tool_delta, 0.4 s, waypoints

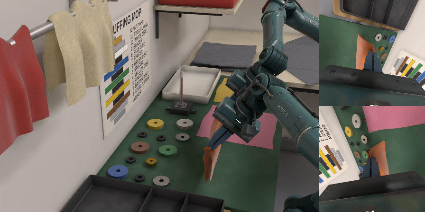R 190 554 1083, -55 82 17, 78 57 -24, 2. L 133 556 901, -54 82 18, -78 -57 25, 2. Base. Camera 700, -1 44 90, 100 1 0

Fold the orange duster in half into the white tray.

R501500500500500500498 L500499500500501500498 B505466500
